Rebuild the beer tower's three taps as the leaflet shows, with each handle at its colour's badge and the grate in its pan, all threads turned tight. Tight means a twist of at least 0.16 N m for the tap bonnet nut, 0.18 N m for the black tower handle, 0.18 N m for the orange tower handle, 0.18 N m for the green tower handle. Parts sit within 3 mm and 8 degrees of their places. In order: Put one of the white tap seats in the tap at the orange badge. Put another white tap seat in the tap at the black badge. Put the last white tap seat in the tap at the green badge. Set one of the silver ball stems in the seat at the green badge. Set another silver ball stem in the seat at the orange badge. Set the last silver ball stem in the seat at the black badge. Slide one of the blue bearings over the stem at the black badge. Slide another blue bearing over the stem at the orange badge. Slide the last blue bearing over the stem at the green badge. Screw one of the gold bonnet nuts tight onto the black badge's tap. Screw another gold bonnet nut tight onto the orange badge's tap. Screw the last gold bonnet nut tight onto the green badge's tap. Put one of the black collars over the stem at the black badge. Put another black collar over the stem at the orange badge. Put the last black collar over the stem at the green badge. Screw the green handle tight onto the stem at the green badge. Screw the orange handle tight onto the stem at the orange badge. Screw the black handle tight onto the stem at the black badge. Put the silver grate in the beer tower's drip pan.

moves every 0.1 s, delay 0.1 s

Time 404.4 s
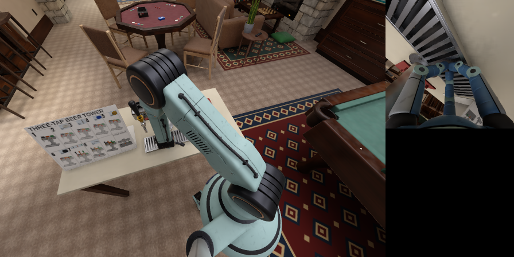C559 R459689342486588545430523433002t500490646i504502645m490505647e480548308

R501500498t498514492
Rt498513493m516485487
Rt499510495i498499499m512490492
Rt500503499i499500500m504497498
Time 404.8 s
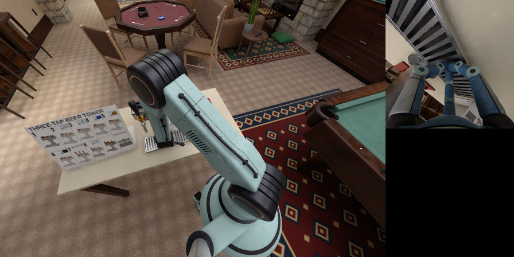C559 R459689342487589544430523432002t500489646i504502645m490505647e480548308

R502499497t500499500i501501500m499501500
R502498497t500497500i503502500m497501500
R501497498t500495499i507503500m496502499
R501496497t500492500i510506501m495503499
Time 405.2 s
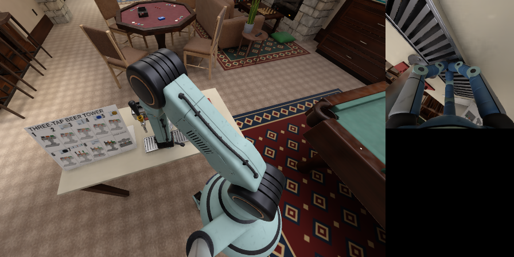C559 R459689341487589544430523432005t500488646i505502645m488507648e480548308

R502494495t500495500i509506501
R502489493t500498501m498502500
R503484490t500494500i509505501m494504500
R505476485t500482500i517510501m485509500
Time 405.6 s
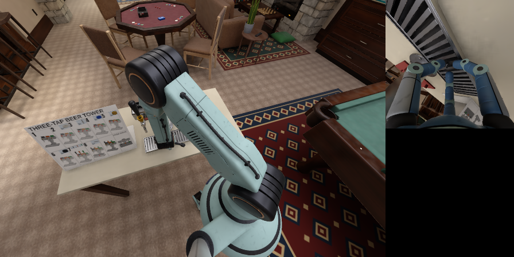C559 R460686339487589544430523433021t500481646i515508646m483509647e481545306

R506470481499500500500t500482500i517510501m485509500
R506466480497500499500i512507500
R506464481497499499500
R506465482497499499500
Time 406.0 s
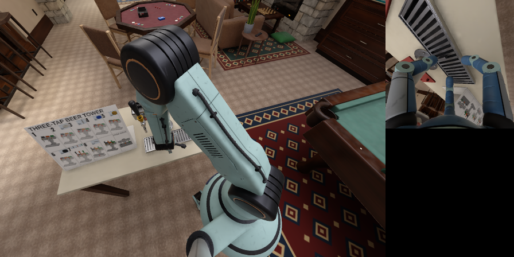C559 R462674331487590542430522432056t500463646i531518647m469518647e488533298

R506465482497500498500
R505464482497500498500
R504467483497500499500
R504474486
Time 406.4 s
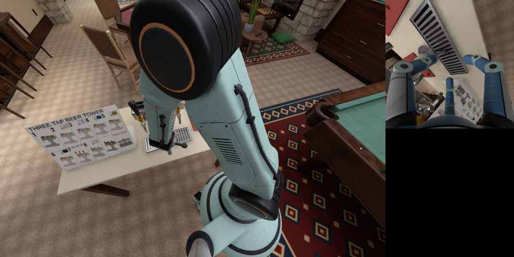C559 R465658323488591539431521431060t500462646i533519647m467519647e500519287

R503482490498499499500
R502491495
hold
hold
